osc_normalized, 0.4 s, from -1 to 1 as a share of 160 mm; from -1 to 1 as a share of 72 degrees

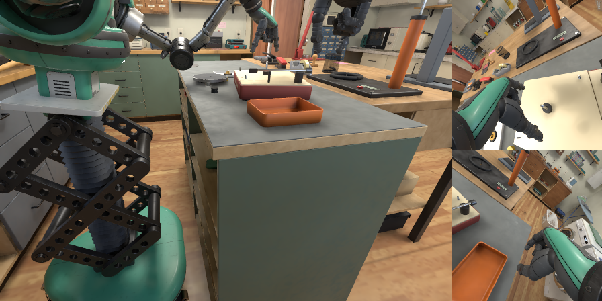R 563 -260 1033, -1 2 -100, 100 -2 -1, 22, tips 15 21 125, 15 73 126, 7 44 74, -10 40 66, -21 39 59. L 597 140 1002, 0 1 -100, -95 -31 -1, 71, tips 15 13 123, 16 -104 124, 6 -43 75, -10 -40 66, -21 -39 60. Base. Camera 225 -701 1057, 23 85 -47, 97 -25 1

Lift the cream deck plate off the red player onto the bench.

[0.000, 0.000, 0.000, 0.000, 0.000, 0.000, 0.56, 0.000, 0.000, 0.000, 0.000, 0.000, 0.000, 0.000, 0.000, 0.000, 0.000, 0.000, 0.000, 0.000, 0.000, 0.000, 0.000, 0.000, 0.000, 0.000, 0.000, 0.000, -0.48, 0.000, 0.000, 0.000, 0.000, 0.000, 0.000, 0.000, 0.000, 0.000, 0.000, 0.000, 0.000, 0.000, 0.000, 0.000, 0.023, -0.061, -0.014]
